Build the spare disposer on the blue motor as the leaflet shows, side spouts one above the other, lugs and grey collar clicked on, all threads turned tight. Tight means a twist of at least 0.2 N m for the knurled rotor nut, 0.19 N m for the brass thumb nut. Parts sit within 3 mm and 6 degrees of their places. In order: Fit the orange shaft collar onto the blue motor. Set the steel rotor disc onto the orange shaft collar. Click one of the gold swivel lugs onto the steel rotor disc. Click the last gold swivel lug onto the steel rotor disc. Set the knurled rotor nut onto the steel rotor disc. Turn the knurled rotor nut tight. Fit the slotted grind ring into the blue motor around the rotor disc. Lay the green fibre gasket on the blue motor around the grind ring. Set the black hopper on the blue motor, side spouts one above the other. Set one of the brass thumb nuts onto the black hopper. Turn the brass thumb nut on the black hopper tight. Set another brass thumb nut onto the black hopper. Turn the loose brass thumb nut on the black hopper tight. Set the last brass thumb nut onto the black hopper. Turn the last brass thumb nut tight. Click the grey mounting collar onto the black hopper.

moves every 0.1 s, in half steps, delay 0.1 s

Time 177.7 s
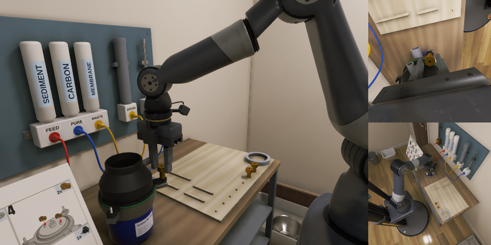C517 R483575384500600501594500465034e556476366

R502498501500382500500
R504500502500382500500
R504500502500384500500
R502498501500384500500
R502498501501392498500
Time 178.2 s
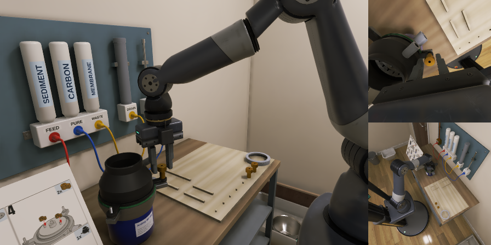C517 R483575384499600500573501568034e556476366

R503498499501432498500
R503498499500476500500
R502498501
hold
R502500501500508500466
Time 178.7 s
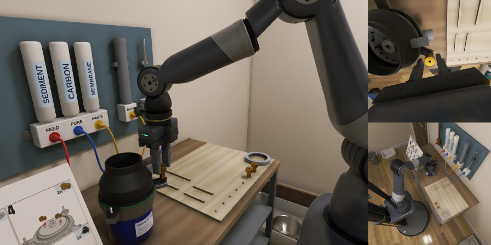C517 R483575384500600500549500587034e556476366

R502500501499550502500
R502498501499594502500
R502498501500612500500
R503498499500618500500
R503498499499618502500
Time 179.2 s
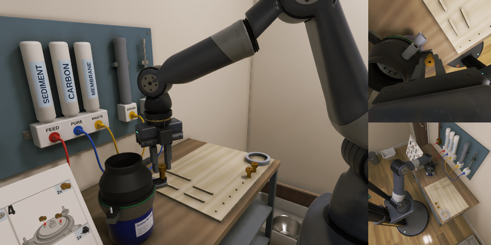C517 R483576384500600500597500525024e556477366

R503498499499618502500
R503498499499618502500
R500498500499616502500
R500498500499616502500
R500498500501618503500
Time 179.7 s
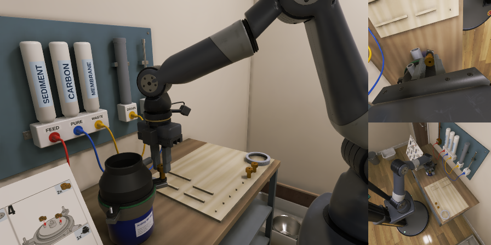C517 R483576384501600500566500425024e555477366

R500498500501618503500
R500498500501618503500
R500498500501616503500
R500498500501618503500
R500498500501618503500
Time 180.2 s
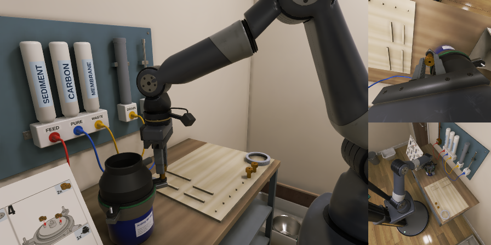C517 R483576384501600499461500408024e555477366

R500498500501616503500
R502498501501618503500
R502498501502616501500
R502498501502616501500
R502498501502616501500
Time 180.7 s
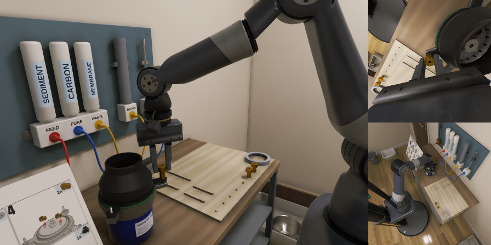C517 R483576384500600499400500493024e555477366

R502498501502618501500
R502498501502616501500
R502498501501618503500
R502498501501616503500
R502498501501618503500
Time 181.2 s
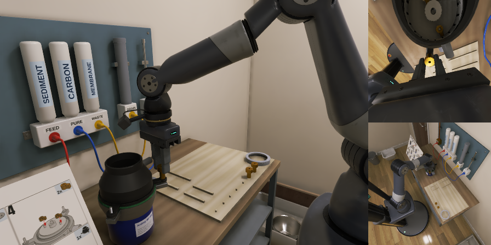C517 R483576384500600499450501586024e555477366

R502498501501610503500
R502498501502568501500
R502498501502526501500
hold
hold
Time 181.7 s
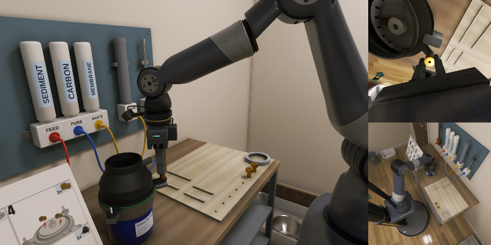C517 R483576384500600499501501600024e555477366

R503498499500450500510
R503498499500400500500
R503498499502382501500
R502498501502382501500
R502498501501384498500
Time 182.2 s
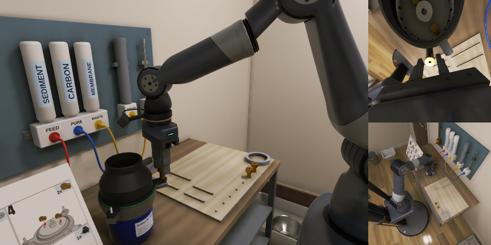C517 R483576384500600500428500569034e556477366

R502500501501382498500
R502500501500384500500
R502498501500384500500
R502498501501382498500
R502498501501382498500
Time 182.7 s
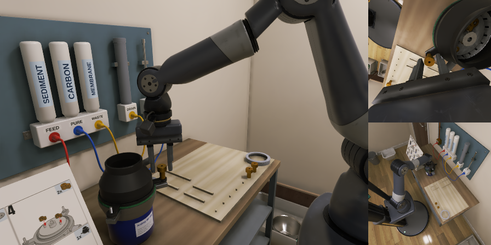C517 R483576384500600501406500466034e555477366

R504500502501382498500
R504498502500384500500
R503498499498384499500
R502498501501384498500
R502500501501384498500
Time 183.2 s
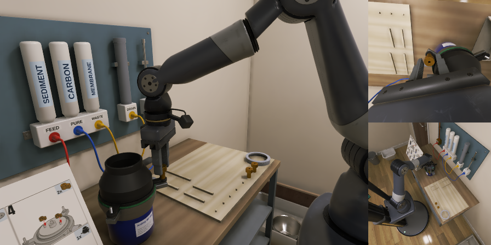C517 R483576384500600501489501401034e555477366

R502500501500382500500
R502498501500384500500
R503498499500384500500
R503498499501384498500
R502498501501384498500
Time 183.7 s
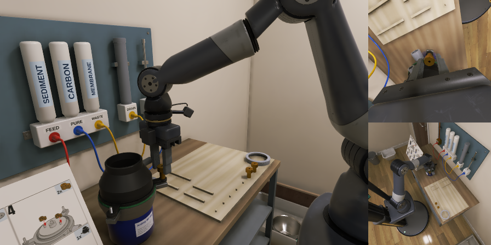C517 R483576384500600500584500446034e556477366

R502498501500382500500
R502500501500382500500
R502498501500384500500
R502498501500384500500
R502498501500382500500
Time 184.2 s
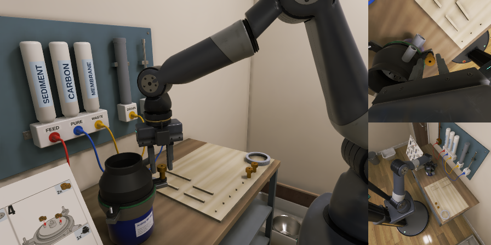C517 R483576384499600500591500541034e555477366

R503500499500390500500
R503500499500432500500
R502498501500476500500
hold
hold
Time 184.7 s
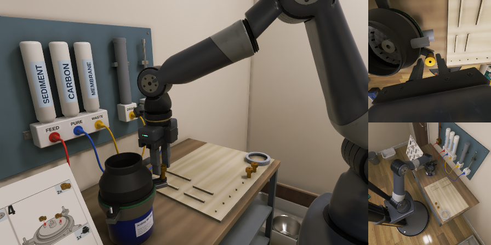C517 R483576384500600500548501588034e555477366

R504500502500550500466
R504500500500600500500
R503498499500618500500
R503498499499616502500
R503498499501618503500
